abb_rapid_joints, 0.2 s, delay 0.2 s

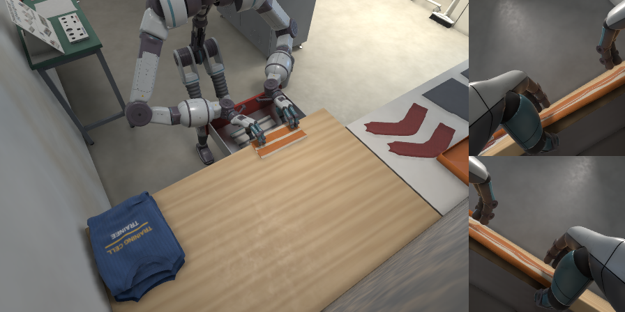R joints 56 40 -90 115 -57 -74 102, 600 -19 805, 78 10 -62, 61 8 79, 57, tips 22 19 153, 30 96 155, 6 96 154. L joints 16 45 -40 118 -68 -43 100, 595 181 805, 78 -7 -62, -61 5 -79, 56, tips 21 -20 153, 30 -96 155, 6 -97 154. Torso joints 490. Base. Camera 1301 -560 1971, -49 28 -83, 50 87 0
T_ROB_R: MoveAbsJ [55.6,39.6,-89.6,114.9,-57.4,-74.2,101.8], vmax, fine, tool0;
T_ROB_R: g_MoveTo 56.6;
T_ROB_R: Set_thumb [21.6,19.2,153.0];
T_ROB_R: Set_index [29.6,96.4,154.8];
T_ROB_R: Set_middle [5.7,96.0,154.0];
T_ROB_L: MoveAbsJ [15.8,44.9,-39.8,118.3,-68.0,-43.2,100.1], vmax, fine, tool0;
T_ROB_L: g_MoveTo 56.2;
T_ROB_L: Set_thumb [21.4,-19.6,152.9];
T_ROB_L: Set_index [30.1,-96.0,154.6];
T_ROB_L: Set_middle [6.0,-96.5,154.2];
Set_torso [489.7];
Set_base [0.0,0.0,0.0];

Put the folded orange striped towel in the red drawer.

T_ROB_R: MoveAbsJ [56.3,40.3,-88.7,117.5,-55.4,-74.4,99.5], vmax, fine, tool0;
T_ROB_R: g_MoveTo 56.3;
T_ROB_R: Set_thumb [21.7,19.4,153.0];
T_ROB_R: Set_index [29.6,96.3,154.4];
T_ROB_L: MoveAbsJ [16.4,46.0,-39.4,121.0,-64.1,-43.9,96.7], vmax, fine, tool0;
T_ROB_L: g_MoveTo 55.3;
T_ROB_L: Set_thumb [21.5,-20.3,152.9];
T_ROB_L: Set_index [30.1,-95.8,154.5];
T_ROB_L: Set_middle [6.0,-95.7,154.2];
Set_base [0.2,0.0,0.0];
